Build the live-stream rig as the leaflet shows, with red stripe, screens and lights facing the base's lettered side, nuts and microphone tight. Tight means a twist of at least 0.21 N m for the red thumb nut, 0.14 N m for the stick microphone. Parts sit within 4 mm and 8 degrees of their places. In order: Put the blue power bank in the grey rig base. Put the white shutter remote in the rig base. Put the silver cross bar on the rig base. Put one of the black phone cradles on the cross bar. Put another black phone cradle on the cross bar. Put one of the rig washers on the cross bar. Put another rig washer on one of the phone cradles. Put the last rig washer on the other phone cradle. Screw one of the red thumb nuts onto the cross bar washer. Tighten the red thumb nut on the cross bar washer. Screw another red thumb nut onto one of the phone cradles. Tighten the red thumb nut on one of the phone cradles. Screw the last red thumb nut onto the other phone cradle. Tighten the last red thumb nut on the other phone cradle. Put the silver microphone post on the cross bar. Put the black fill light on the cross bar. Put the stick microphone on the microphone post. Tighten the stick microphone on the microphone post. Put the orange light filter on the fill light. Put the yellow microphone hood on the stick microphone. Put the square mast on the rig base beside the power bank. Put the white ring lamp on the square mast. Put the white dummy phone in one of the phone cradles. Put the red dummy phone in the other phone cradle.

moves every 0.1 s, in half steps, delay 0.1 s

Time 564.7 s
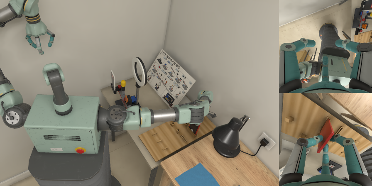C547 R609792469500600500415500448018t500485647i515509647m485509647e575703414 L388668480500600499572501569059t500538639i532481639m468481639e331640451

Rt500501500i495497500m501500500
Rt500500499i495497499
Ri494496499
Rt500504499i498498499m502498499
Rt500509496i494495496m508495496
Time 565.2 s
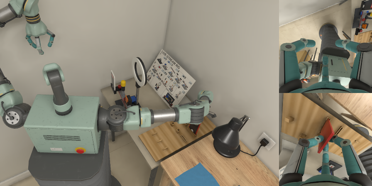C547 R609792469500600500415500448012t500486647i510507647m487508647e575703414 L388668480500600499572501569059t500538639i532481639m468481639e331640451

Rt500513494i489492493m513492493
Rt500515493i486490491m514491492
Rt500514493i488489492m509491494
Ri491489492
Rm506491495
Ri492489493
hold
Ri493488493m506491495
R496486498
R496470498
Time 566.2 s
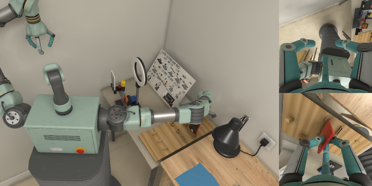C547 R609792469500600500415500448005t500488647i506506645m493507645e575703414 L388668480500600499572501569059t500538639i532481639m468481639e331640451

R496448498
R496430496i493487493m505490495
R482420497
R454418500500502500500
R420426504i494487494m504491496
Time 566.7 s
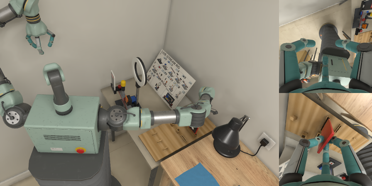C547 R609783469500600500415500448005t500487647i506506645m493506644e576703409 L388668480500600499572501569059t500538639i532481639m468481639e331640451

R390438506500504500500i489492492m510493494
R372450507500504500500
R364456507500506500500
R362458507
R362458507498504502500
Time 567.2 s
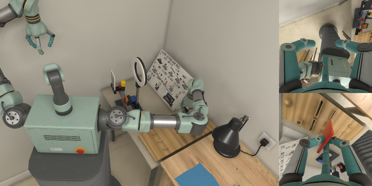C547 R587771471501600500413501450004t500487647i506506645m493506644e576705400 L388668480500600499572501569059t500538639i532481639m468481639e331640451

R362458507500504502500
R362458507500504502500
R362460507500504502500
R360460507498504502500
R360458509500504502500
